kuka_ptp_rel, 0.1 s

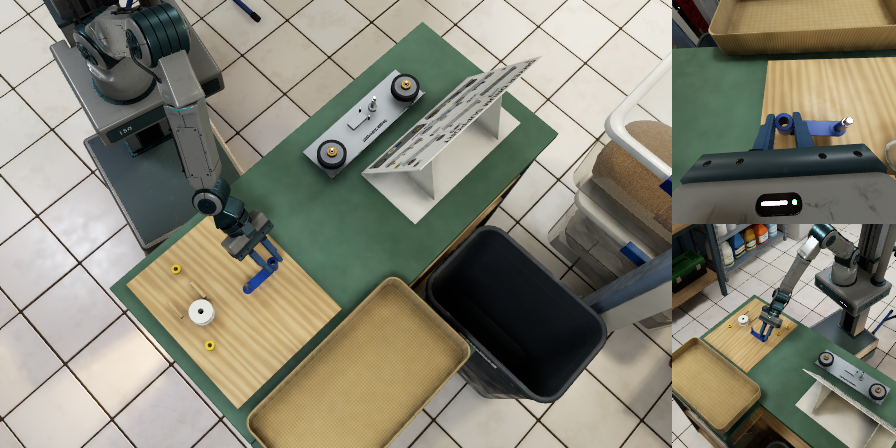R joints -17 40 -18 113 133 27 42, 681 70 74, 69 23 -69, 31 -95 -1, 24. Torso joints 492. Base. Camera 1082 -72 1486, -27 21 -94, 53 84 4

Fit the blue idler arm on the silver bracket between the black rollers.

PTP_REL {A1 -2.92, A2 -1.80, A3 -0.70, A4 1.70, A5 2.48, A6 -1.17, A7 -0.90}
GRIP(0.3)
